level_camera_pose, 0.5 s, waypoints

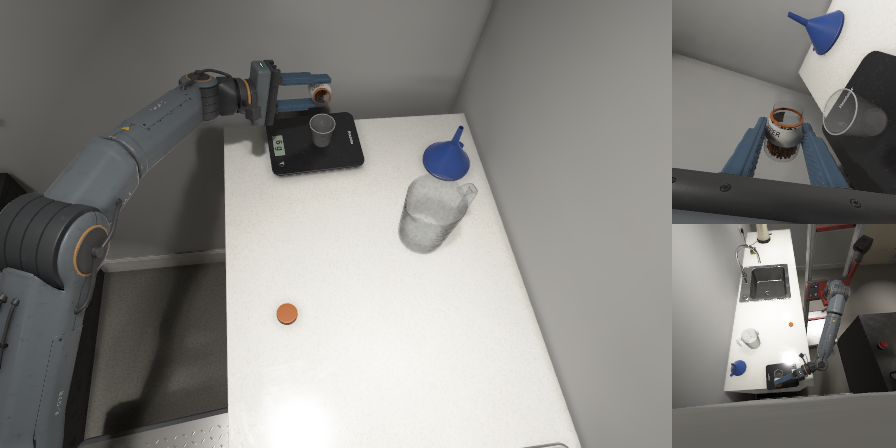R 12 737 751, 88 26 39, -16 95 -27, 47. Camera 868, 5 87 48, 100 -6 0
R503684438588526539484595473047

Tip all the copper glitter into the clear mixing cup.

R504685437589523539471595508044
